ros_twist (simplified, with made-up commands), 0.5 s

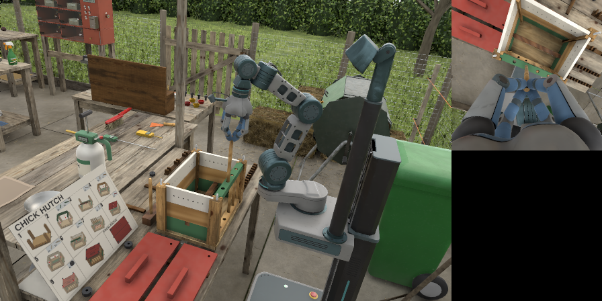R 381 138 429, 8 3 -100, -37 -93 -5, 7, tips 0 -13 156, 13 0 157, 0 13 157, -13 0 157. Base. Camera 57 1245 950, 26 -85 -45, -94 -33 8

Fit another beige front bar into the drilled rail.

twist: {linear: {x: 0.000, y: 0.000, z: -0.058}, angular: {x: 0.00, y: 0.00, z: 0.00}}
gripper: {position: 0.000}
thumb: {thumb_x: 0.000, thumb_y: 0.000, thumb_z: 0.000}
index: {index_x: 0.000, index_y: 0.000, index_z: -0.002}
middle: {middle_x: 0.000, middle_y: -0.003, middle_z: -0.002}
ring: {ring_x: 0.000, ring_y: 0.000, ring_z: -0.002}
cmd_vel: {linear: {x: 0.000, y: 0.000}, angular: {z: 0.000}}
